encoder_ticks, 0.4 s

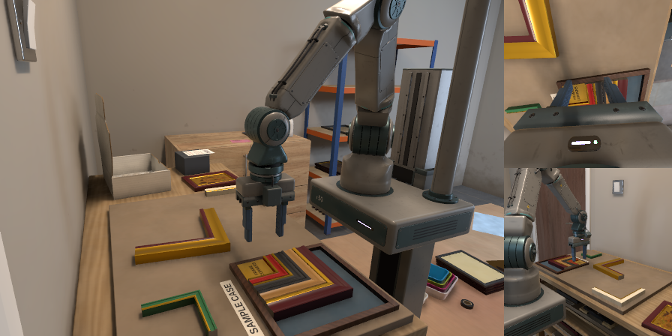R joints -45 29 -29 116 22 40 95, 477 160 80, 0 0 -100, -100 7 0, 60. Torso joints 523. Base. Camera 757 713 404, -39 -87 -28, -91 41 2
1537,2383,1713,3365,2299,2508,3133,60,523,0,0,2048

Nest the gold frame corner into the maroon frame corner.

1684,2421,1707,3301,2310,2543,3021,60,523,0,0,2048
